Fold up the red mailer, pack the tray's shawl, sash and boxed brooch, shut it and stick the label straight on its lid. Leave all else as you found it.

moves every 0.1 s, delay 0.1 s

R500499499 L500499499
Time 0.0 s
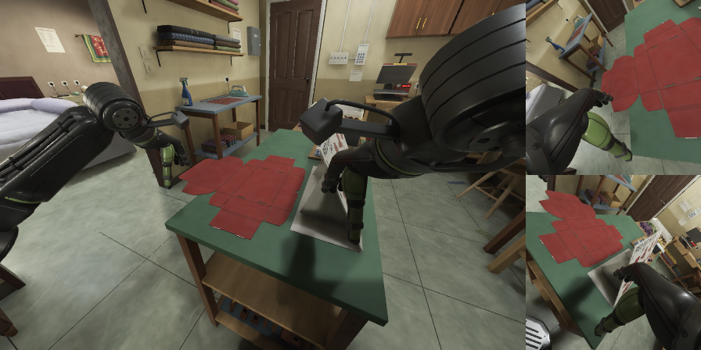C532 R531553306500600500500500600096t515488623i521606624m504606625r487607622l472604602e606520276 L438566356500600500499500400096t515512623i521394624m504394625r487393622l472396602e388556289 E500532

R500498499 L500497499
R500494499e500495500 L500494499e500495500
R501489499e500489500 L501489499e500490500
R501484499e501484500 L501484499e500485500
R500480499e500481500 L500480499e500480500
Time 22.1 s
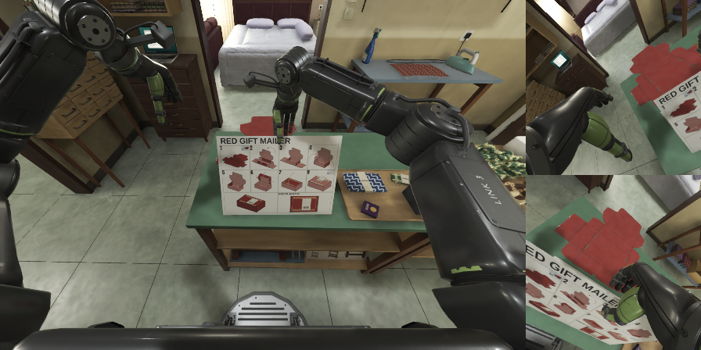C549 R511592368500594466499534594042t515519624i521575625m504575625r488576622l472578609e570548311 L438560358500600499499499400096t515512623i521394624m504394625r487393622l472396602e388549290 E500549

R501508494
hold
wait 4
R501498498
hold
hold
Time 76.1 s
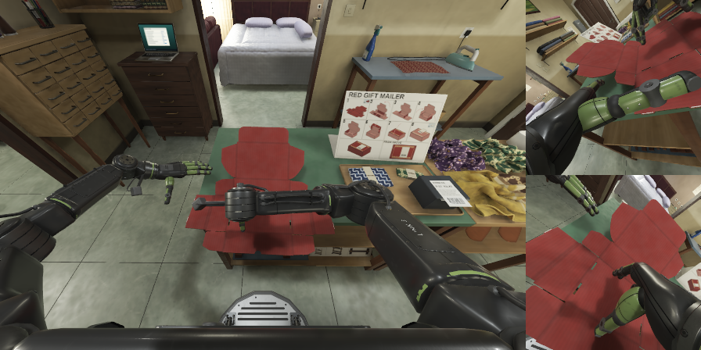C549 R483632323500600495500505600096t515488623i524604625m506607625r490540566l479539560e560589304 L425643358525596511412527462096t622499531i526357597m504346602r482355597l461375583e383582276 E500549

R502498499500499500500t500505501i500496500m500495500
R506499501500493500500i500495500 L501500499
R510500503501486500500t500506501m500495500 L501502499
R512501504501483501500t500505501i500501499m500495500 L501503499
R512502504501482501500t500504500i500503498m500495500 L501503498
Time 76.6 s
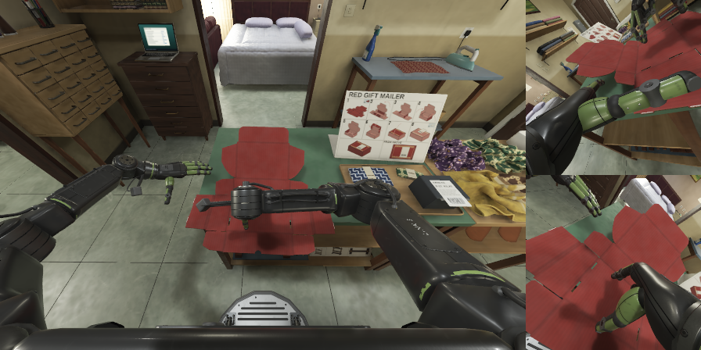C549 R485632324500600496487504599090t515494624i523596627m506601625r490540566l479539560e568587304 L425644358525596511412527462096t622499531i526357597m504346602r482355597l461375583e384583276 E500549

R512502505500482501500i500504498 L501503498
R512501505500482501500t500502500i500507498m500499500 L500503498
R512500505501482501500t500510501i500502499m500495500r500501498l500500498 L500503498
R512501504501482501500t500499500i501503498m500499500r500501500l500500499e524489496 L500503498
R512502504501482501500t500497500i501503498e522488496 L501503498
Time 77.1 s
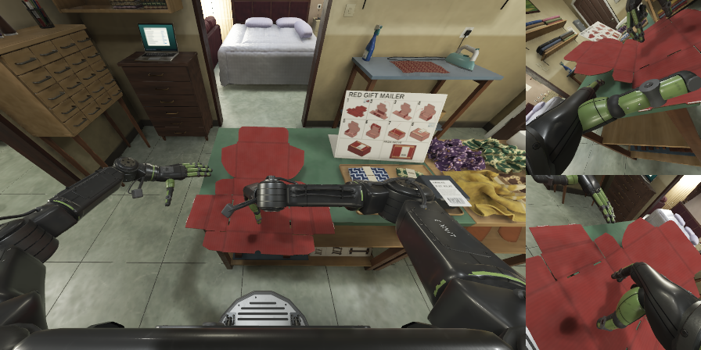C549 R491633327501600497454503589078t515502625i523595627m506595625r490540565l479539559e581583302 L425646358525596511412527462096t622499531i526357597m504346602r482355597l461375583e384584276 E500549

R512502504500482501500i501505498m500502500r500500501l500500501 L501503498
R512502504500483501500i500505498 L501503498
R512501505501483501500i500504498 L500503498
R512501505501482501500i500505498 L500503498
R513501504500482501500t500506501m500497500r500500499l500500499 L500503498
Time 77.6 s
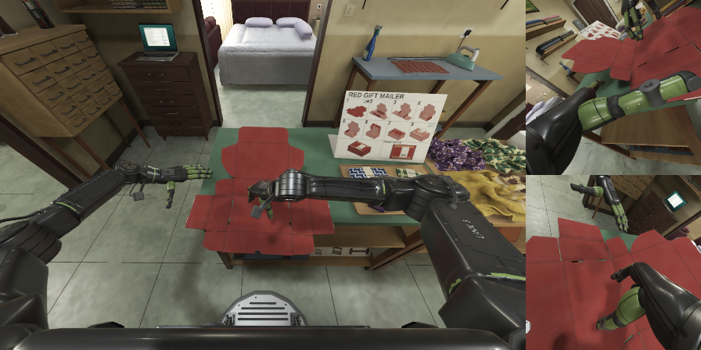C549 R497635330501600498427502569084t515496625i523595627m506596625r490540566l479539560e591578299 L425649357525596511412527462096t622499531i526357597m504346602r482355597l461375583e385585275 E500549

R513501505500482501500t500514501i500502499m500493500r500500497l500500497 L500504499
R512501505501482501500t501521501i500498501m500490500l501500497 L501504499
R512502505501482501500t501515500i500498500m500494500r500500497 L501503498
R512501505501482500500t500487499i501504498m500507500r500500502l500500502 L500502498501499500500
R513501504501482500500i501504498r500500502l500500502e503491501 L500503498
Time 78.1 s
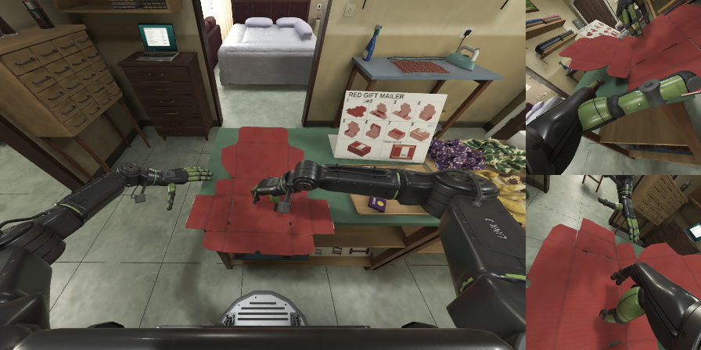C549 R503636333500600499409500541060t516515626i523593628m506588625r490540563l479539557e596572298 L424652357525596511412527462096t622499531i526357597m504346602r482355597l461375583e385587275 E500549

R512501504501482501500e503494500 L500503498
R512502505501482501500i500501499r500500501l500500501 L501503498
R512501505501483501500t500499499l500500501 L501503498
R508501502500488501500
R503500499500495500500
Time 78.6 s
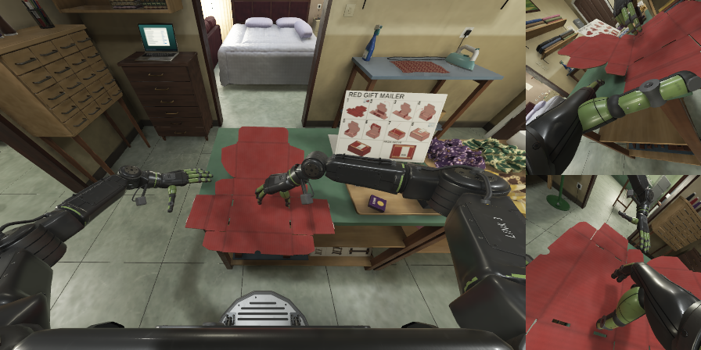C549 R509637336499600500401499510084t515497625i524597625m506597625r490540566l479539559e597572297 L424654356525596512412528461096t622499531i526357597m504346602r482355597l461375583e385588275 E500549

hold
hold
R501499499
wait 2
R502498499 L501498499
hold
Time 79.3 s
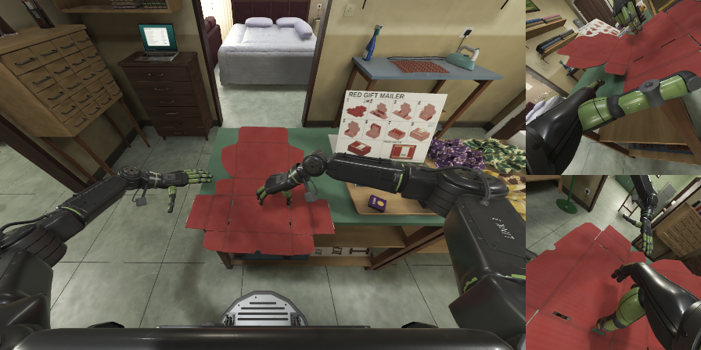C549 R509637335499600500400499508085t515497624i524597625m506597625r490540566l479539559e597572297 L424654356525596512412528461096t622499531i526357597m504346602r482355597l461375583e385587275 E500549

L501498498
hold
hold
R499510497
R498521496
